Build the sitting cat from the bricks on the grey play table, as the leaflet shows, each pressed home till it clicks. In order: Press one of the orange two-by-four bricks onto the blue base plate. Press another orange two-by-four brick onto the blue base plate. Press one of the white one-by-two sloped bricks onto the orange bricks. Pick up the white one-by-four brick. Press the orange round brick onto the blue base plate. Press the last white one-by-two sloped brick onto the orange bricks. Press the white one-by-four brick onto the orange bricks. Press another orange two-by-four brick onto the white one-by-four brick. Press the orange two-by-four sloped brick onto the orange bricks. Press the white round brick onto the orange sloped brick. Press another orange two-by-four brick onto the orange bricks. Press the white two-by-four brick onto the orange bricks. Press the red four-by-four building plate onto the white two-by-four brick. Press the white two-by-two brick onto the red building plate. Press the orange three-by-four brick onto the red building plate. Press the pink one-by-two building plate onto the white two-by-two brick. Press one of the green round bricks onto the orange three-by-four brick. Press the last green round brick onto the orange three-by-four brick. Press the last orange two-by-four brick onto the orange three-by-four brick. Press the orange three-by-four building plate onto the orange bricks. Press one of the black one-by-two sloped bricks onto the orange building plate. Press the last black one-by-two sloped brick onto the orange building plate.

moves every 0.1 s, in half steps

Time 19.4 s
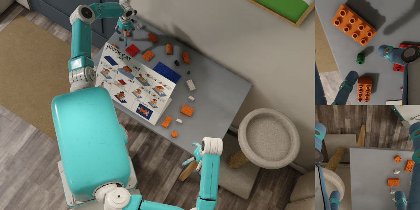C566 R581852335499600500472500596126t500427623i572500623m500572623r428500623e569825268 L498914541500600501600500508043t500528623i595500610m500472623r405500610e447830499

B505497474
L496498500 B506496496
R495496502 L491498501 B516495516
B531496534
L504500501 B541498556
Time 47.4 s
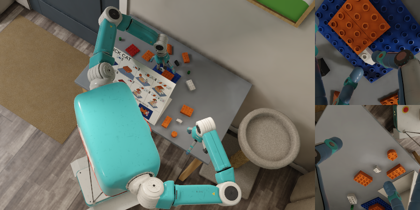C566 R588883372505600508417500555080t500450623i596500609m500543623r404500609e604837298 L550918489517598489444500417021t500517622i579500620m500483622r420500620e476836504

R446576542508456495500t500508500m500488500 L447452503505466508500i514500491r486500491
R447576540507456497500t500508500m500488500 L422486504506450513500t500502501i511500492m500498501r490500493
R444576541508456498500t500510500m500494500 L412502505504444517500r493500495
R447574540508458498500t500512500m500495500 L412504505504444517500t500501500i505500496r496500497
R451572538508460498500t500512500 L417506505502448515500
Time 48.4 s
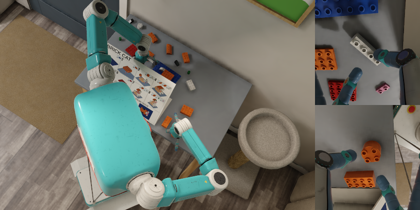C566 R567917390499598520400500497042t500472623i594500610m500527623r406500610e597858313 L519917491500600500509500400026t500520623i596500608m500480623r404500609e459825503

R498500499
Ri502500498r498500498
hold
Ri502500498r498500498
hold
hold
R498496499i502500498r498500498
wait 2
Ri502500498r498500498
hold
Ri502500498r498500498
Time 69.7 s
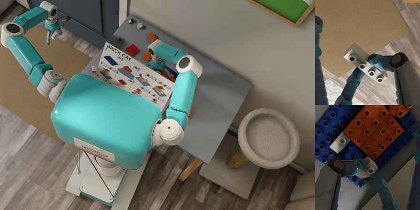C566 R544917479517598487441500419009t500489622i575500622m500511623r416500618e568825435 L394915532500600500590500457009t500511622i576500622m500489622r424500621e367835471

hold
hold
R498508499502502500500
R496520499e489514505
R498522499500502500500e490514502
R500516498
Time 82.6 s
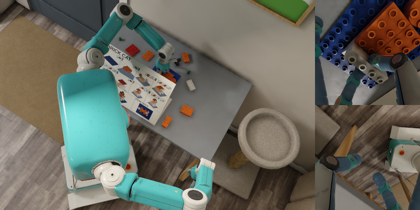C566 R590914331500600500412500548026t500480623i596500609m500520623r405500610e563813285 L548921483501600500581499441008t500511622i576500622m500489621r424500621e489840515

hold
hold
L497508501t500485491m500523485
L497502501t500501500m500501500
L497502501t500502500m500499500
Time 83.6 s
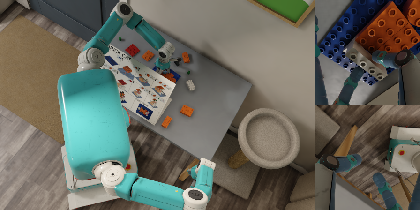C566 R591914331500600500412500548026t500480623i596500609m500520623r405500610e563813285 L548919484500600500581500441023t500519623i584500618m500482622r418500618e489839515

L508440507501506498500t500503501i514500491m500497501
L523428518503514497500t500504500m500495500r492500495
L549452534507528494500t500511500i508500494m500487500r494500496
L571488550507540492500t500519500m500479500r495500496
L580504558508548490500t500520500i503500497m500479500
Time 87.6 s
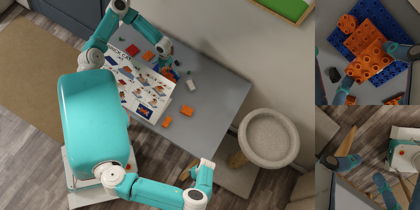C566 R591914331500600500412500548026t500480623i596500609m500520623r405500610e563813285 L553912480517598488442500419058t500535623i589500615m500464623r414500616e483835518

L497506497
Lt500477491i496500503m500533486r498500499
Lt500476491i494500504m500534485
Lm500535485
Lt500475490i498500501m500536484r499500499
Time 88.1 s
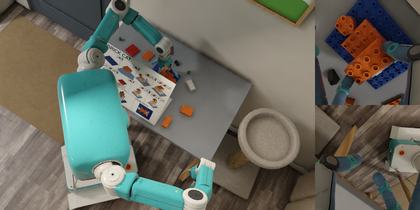C566 R591914331500600500412500548026t500480623i596500609m500520623r405500610e563813285 L553912480517598488442500419057t500535623i583500618m500464623r413500616e483836517

L500498500t500474490i498500501m500537483
L501508498t500473489i498500501m500538482r501500501
L499518497t500472488i497500502m500539480r504500502
L498520499i497500502m500540480
L497518501t500471487i497500501m500541479r503500502
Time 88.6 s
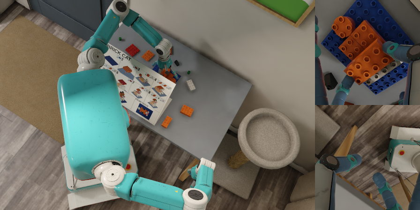C566 R591914331500600500412500548026t500480623i596500609m500520623r405500610e563813285 L553916480517598488442500419057t500534623i580500620m500464623r417500618e484837517

L496512500i499500501r504500502
L498506499i499500500m500542478r505500503
L498504499i498500501r503500502
L498504499i500500499r503500501
L498502499i499500500
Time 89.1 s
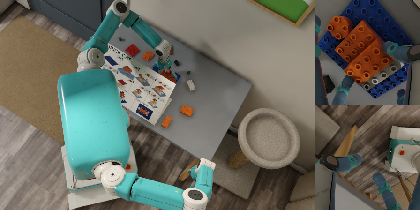C566 R591914331500600500412500548026t500480623i596500609m500520623r405500610e563813285 L553919480517598488442500419057t500534623i578500621m500464623r421500621e484839517

Li498500501r501500500
Li497500501r503500501
hold
L498502499
L498508499
L498518499
L497524501
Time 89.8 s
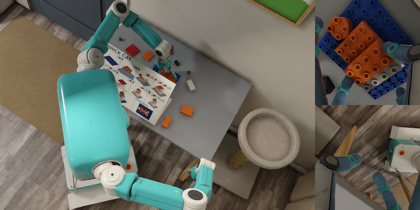C566 R590914331500600500412500548026t500480623i596500609m500520623r405500610e563813285 L553919480518598488442500419057t500534622i575500622m500464622r425500622e484840517

L497526501
L495526502t500469486m500543478
Lt500468485m500544477
Lt500467484m500544475
hold
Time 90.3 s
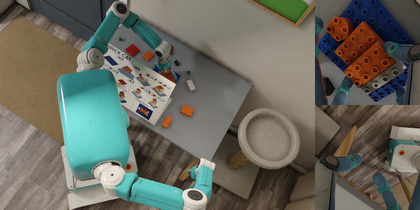C566 R590914331500600500412500548026t500480623i596500609m500520623r405500610e563813285 L554920480519597488442501419057t500534622i575500622m500465622r425500622e484840517

hold
L494524504
L492526503
L492528503
hold
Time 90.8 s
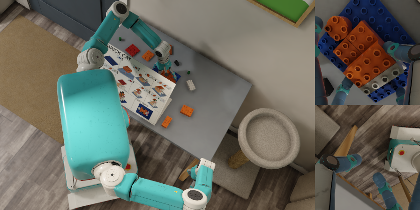C566 R590914331500600500412500548026t500480623i596500609m500520623r405500610e563813285 L553921480519597488442501419057t500535622i575500622m500465621r425500622e484841517

hold
hold
L496512500t500482494m500525492
L498502499t500499500m500501501
L500500500t500502500m500499500
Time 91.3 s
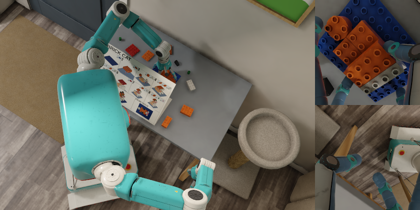C566 R591914331500600500412500548026t500480623i596500609m500520623r405500610e563813285 L553921480518598488442500419060t500537622i575500622m500464622r425500622e484840517

Lt500502500m500498500
L498498499t500503500m500497500
L498494499t500505500i506500497m500495500r494500497
L498480499t500506501i513500493m500494501r487500493
L497462501t500504501i513500493r486500492
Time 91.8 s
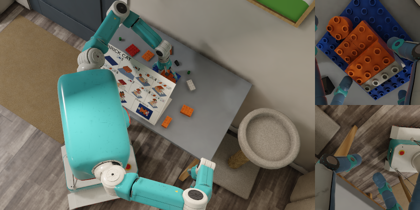C566 R591914331500600500412500548026t500480623i596500609m500520623r405500610e563813285 L553919480517598488442500419070t500542623i580500619m500459622r420500619e484840517

L500434506502498501500i514500491r487500491e494462504
L502416516501494503500i510500493r491500493e491452505
L509442549502480505500i507500494r493500495e490466504
L514484585504468510500i504500497
L519506604506462513500i502500498r498500498
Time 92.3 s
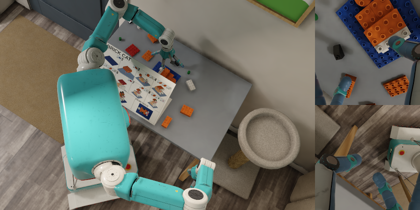C566 R591914331500600500412500548026t500480623i596500609m500520623r405500610e563812285 L556906494514599493457500410074t500544623i596500609m500457623r404500609e482831518

L519516604506460513500
L519514604506460513500
L516514601506460513500i502500498r497500497
L516520595504464512500r497500497
L514526579502470512500i503500497
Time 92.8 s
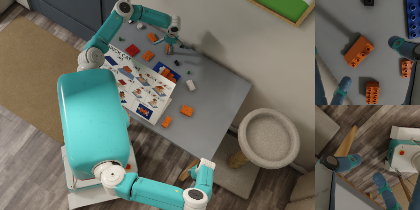C566 R591914331500600500412500548026t500480623i596500609m500520623r405500610e563812285 L560912521502600499492499400074t500544623i594500611m500456623r407500611e489836515

L509528549502482507500i503500497r497500497
L503526520502492501500i503500497
L498518506
hold
L500498500
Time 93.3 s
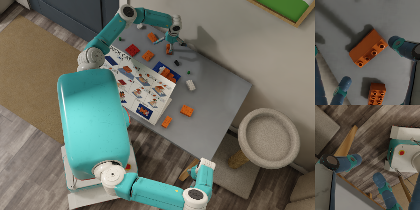C566 R591914331500600500412500548026t500480623i596500609m500520623r405500610e563812285 L561917525500600500498500400074t500544623i594500611m500456623r407500612e494841512

hold
hold
L499516497
L501536498t500496500i503500497m500504500
L500542500t500488500m500512500
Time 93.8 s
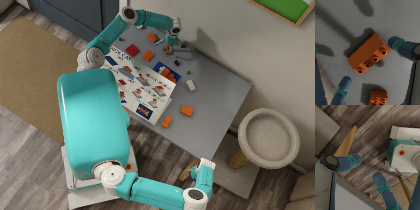C566 R591914331500600500412500548026t500480623i596500609m500520623r405500610e563812285 L562922525500600500498500400071t500542623i593500611m500458623r407500612e495843511

L498536499t500491498i502500498m500513498r497500498
L496520499t500498500i503500497m500502500r496500497
Lt500493498i503500498m500510498r497500497
L498500499t500479494i501500499m500528491r501500500
Lt500467486i498500502m500543478r504500503
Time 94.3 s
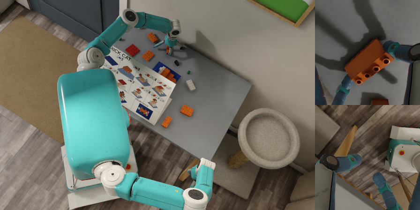C566 R591914331500600500412500548026t500480623i596500609m500520623r405500610e563812285 L561926525500600500498500400058t500535623i594500611m500464623r408500612e496846510

L498494499t500466483i495500504m500545474r505500504
L499480497t500466483i495500504m500545474r504500503
L500464489500504500500t500467484i495500504m500544475r503500502
L498454456500516500500t500468485i494500504m500544476
L495452421500528500500t500469485
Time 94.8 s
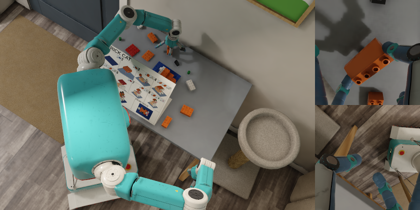C566 R591914331500600500412500548026t500480623i596500609m500520623r405500610e563812285 L561919519500600500490500401057t500534622i586500616m500464622r417500619e494842512

L494458401500534500500
L494464390500538500500t500469486i496500502m500543477r498500499
L493470383500540500500i495500503e514478497
L493472383500540500500
L495476388497538501500i496500502
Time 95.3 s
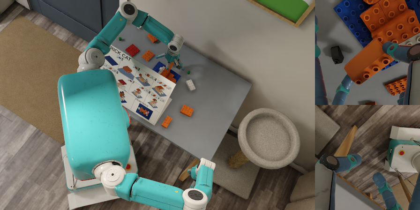C566 R591914331500600500412500548026t500480623i596500609m500520623r405500610e563813285 L560912491500600501458501409057t500534622i581500620m500464622r416500618e495835512

L495482399497534501500
L496502434500524500500
L498516467500512500500i498500501
L497516486
L499506497
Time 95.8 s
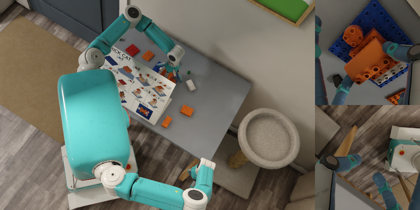C566 R591914331500600500412500548026t500480623i596500609m500520623r405500610e563813285 L560913475500600500442500419057t500534622i577500621m500464622r415500618e500837509

hold
L498498499
hold
hold
L498508499
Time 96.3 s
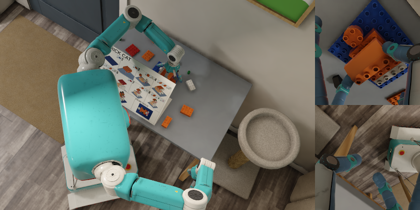C566 R591914331500600500412500548026t500480623i596500609m500520623r405500610e563813285 L560913475500600500442500419057t500534622i577500622m500464622r415500618e500837509

L499518497
L498522499
L499518502
L497510501
L498504499
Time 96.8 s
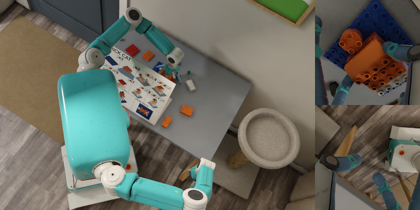C566 R591914331500600500412500548026t500480623i596500609m500520623r405500610e563813285 L560918475500600500442500419057t500534622i577500622m500464622r415500618e500840509

L498504499
L498506499
hold
hold
L498508499
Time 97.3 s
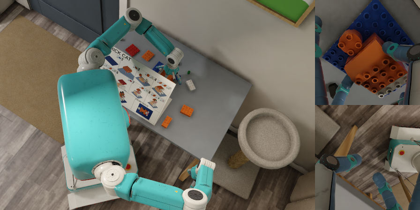C566 R591914331500600500412500548026t500480623i596500609m500520623r405500610e563813285 L560919475500600500442500419057t500534622i577500622m500464622r415500618e500841509

L500518500
L500524500
L500528500
L498526499
Lt500468485i499500500m500543477
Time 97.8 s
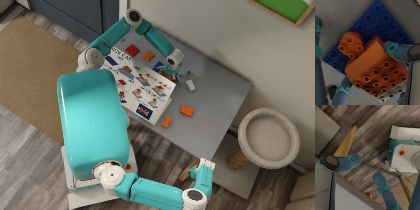C566 R590914331500600500412500548026t500480623i596500609m500520623r405500610e563813285 L560921475501600500442501419057t500534622i577500622m500465622r415500618e501842508

hold
hold
L498512499t500482494m500525492
L498502499t500501500i501500500m500501500
L498500499t500502500m500499500
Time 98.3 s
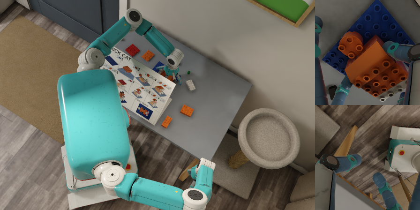C566 R591914331500600500412500548026t500480623i596500609m500520623r405500610e563813285 L560921475500600500442500419060t500536622i576500622m500463622r415500618e501842508

Lt500503500m500498500
L498498499t500503500m500498500
L497490501t500506500i505500497m500495500r497500498
L499466502i511500494m500494501r495500496
L500448500t500504501i514500491m500496501
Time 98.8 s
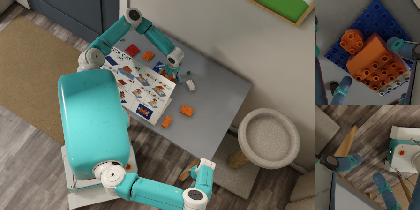C566 R591914331500600500412500548026t500480623i596500609m500520623r405500610e563813285 L560917475500600500442500419072t500542622i584500618m500457623r413500616e500841509

L499460497i513500491r492500493
L498484499r491500493
Lt500501500i506500495
Lt500496500i504500496m500504500r493500494
Lt500495500m500505500
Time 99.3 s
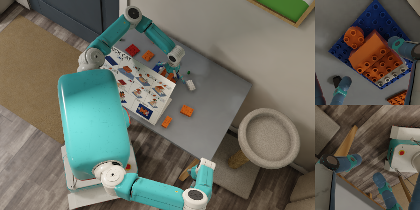C566 R591914331500600500412500548026t500480623i596500609m500520623r405500610e563813285 L560914475500600500442500419073t500543623i594500610m500457623r406500610e500838509

L497498501t500495500m500505500
Lt500495500m500505500
Lt500495500m500505500
Lt500495500m500505500
Lt500495500m500505500
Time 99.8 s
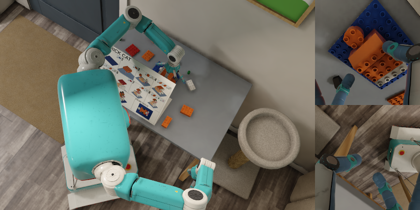C566 R591914331500600500412500548026t500480623i596500609m500520623r405500610e563813285 L560914475500600500442500419057t500534623i596500608m500464623r405500610e500838509

Lt500494500m500505500
Lt500495500m500505500
Lt500494500m500505500
Lt500494500m500505500
Lt500494500m500505500
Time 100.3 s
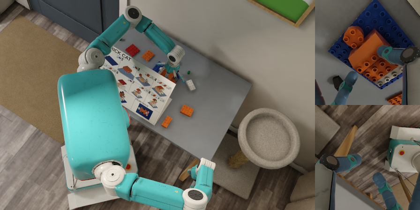C566 R591914331500600500412500548026t500480623i596500609m500520623r405500610e563813285 L560914475500600500442500419041t500525623i596500608m500471623r405500610e500838509

Lt500494500m500505500
Lt500494500m500505500
Lt500494500m500505500
Lt500494500m500505500
Lt500494500m500505500
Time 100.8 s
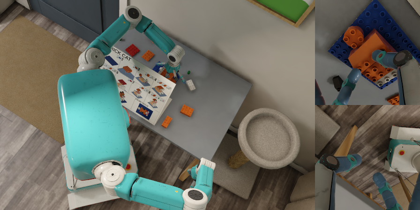C566 R591914331500600500412500548026t500480623i596500609m500520623r405500610e563813285 L560914475500600500442500419025t500516623i596500608m500478623r405500610e500838509

Lt500494500m500505500
Lt500494500m500505500
Lt500494500m500505500
Lt500494500m500505500
Lt500494500m500505500
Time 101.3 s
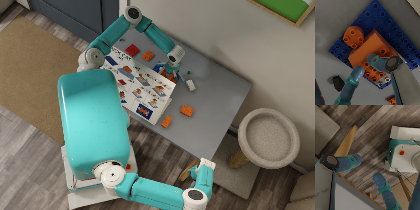C566 R591914331500600500412500548026t500480623i596500609m500520623r405500610e563813285 L560914475500600500442500419009t500507624i596500608m500485623r405500610e500838509

Lt500494500m500506500
Lm500506500
Lm500506499
Lm500506499
L497496501m500506499
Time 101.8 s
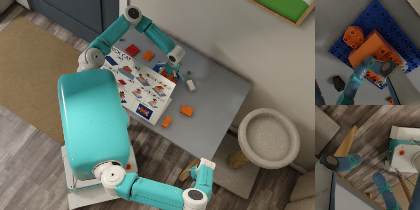C566 R591914331500600500412500548026t500480623i596500609m500520623r405500610e563813285 L560914475500600500442500419000t500503624i596500608m500492624r405500610e500838509

Lt500500499m500506500
L496498500t500497498m500504498r499500499
Lt500496497i499500501m500505496r501500501
Li498500502m500505497
L497498501t500495498m500506497r502500502
Lt500496498i497500502r502500502
